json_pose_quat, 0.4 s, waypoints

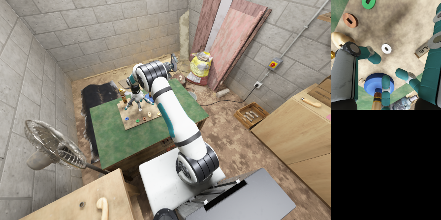R 687 80 88, 0 -1 -100, 98 -21 0, 40, tips 0 -28 133, 112 -37 129, 16 23 132, -16 22 133, -111 -36 131. Base. Camera 10 157 894, 53 -25 -81, -42 -91 0
{"arm": {"position": [0.687, 0.080, 0.088], "rotation": [0.002, 0.776, 0.630, -0.003], "gripper": 0.040, "thumb": [0.000, -0.028, 0.133], "index": [0.112, -0.037, 0.129], "middle": [0.016, 0.023, 0.132], "ring": [-0.016, 0.022, 0.133], "little": [-0.111, -0.036, 0.131]}, "base": [0.000, 0.000, 0.000]}

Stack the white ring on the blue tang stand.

{"arm": {"position": [0.682, 0.087, 0.039], "rotation": [0.000, 0.781, 0.624, 0.001], "index": [0.113, -0.036, 0.130], "middle": [0.017, 0.022, 0.133], "ring": [-0.016, 0.023, 0.133], "little": [-0.113, -0.036, 0.129]}}
